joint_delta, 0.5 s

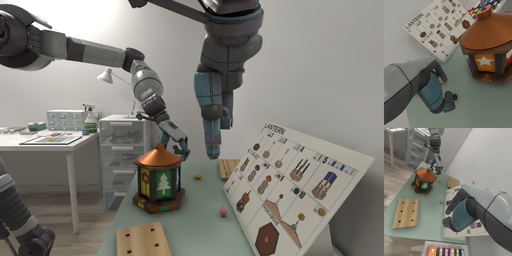R joints 111 64 -102 83 127 -64 -67, 719 -401 285, 1 0 -100, 26 97 0, 3, tips 22 41 153, 24 75 155, 9 54 93. L joints 106 45 -122 112 36 -38 69, 648 102 80, 0 0 -100, -87 49 0, 19, tips 24 -31 133, 25 -86 135, 8 -55 93. Torso joints 521. Base. Camera 657 -726 371, 7 98 -18, 100 -7 2

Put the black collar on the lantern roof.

R498500499499500500499501t500499500i500501500m500500500 L466503497466475535496501t500501500i499500500m500500500 B500500500
